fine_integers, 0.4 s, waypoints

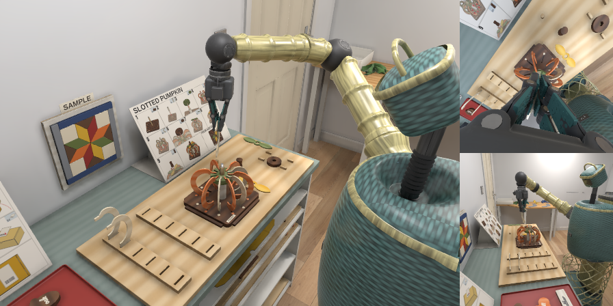R 617 -52 286, -4 9 -100, -89 -46 -1, 3. Camera 38 721 803, 48 -69 -54, -82 -58 2
61668,-5242,28592,-26279,16043,1217,343

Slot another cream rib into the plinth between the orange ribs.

61696,-8817,21849,-26647,15424,1335,39
